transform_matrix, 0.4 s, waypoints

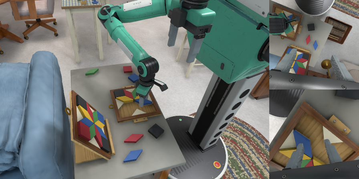R 373 -105 63, 1 0 -100, 79 61 1, 48. L 390 78 464, 0 -1 -100, 0 100 -1, 79. Camera 712 411 724, -35 -63 -69, -90 44 5
right matrix: -0.615 0.789 0.009 0.373 0.789 0.615 -0.001 -0.105 -0.006 0.007 -1.000 0.063; gripper: 0.048
left matrix: -1.000 -0.001 0.004 0.390 -0.001 1.000 -0.009 0.078 -0.004 -0.009 -1.000 0.464; gripper: 0.079

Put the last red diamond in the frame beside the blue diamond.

right matrix: -0.870 0.492 0.010 0.476 0.492 0.870 -0.003 0.023 -0.010 0.003 -1.000 0.065; gripper: 0.053
left matrix: -1.000 -0.001 0.003 0.391 -0.001 1.000 -0.010 0.080 -0.003 -0.010 -1.000 0.464
